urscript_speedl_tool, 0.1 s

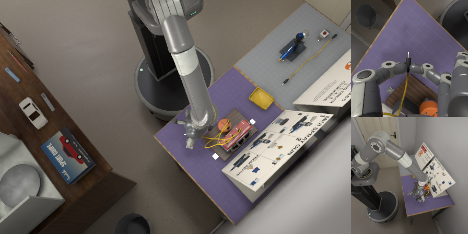R -56 1315 344, -23 97 -1, 19 6 98, 4, tips 0 -17 158, 30 108 170, 0 10 160, -30 95 176. Base. Camera 1388, -9 95 31, 100 9 0

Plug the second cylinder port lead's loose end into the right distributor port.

speedl(in_tool([-0.003, 0.036, -0.100, 0.84, -0.46, -0.11]), a=5)
rq_move(255)
set_thumb([0.000, 0.010, -0.004])
set_index([0.000, 0.000, 0.000])
set_middle([0.000, -0.030, -0.015])
set_ring([0.000, 0.000, 0.000])
set_base([0.000, 0.000, 0.00])
